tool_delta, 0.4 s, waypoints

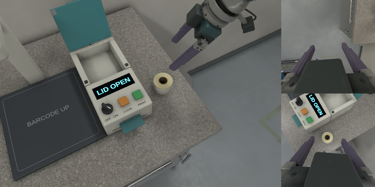R 83 422 352, -45 89 6, 13 0 99, 80. L 202 292 -42, 0 100 0, -46 0 89, 80. Camera 1514, -1 88 48, 100 2 0

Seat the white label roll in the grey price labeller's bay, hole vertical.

R491499519500500500500 L500500521
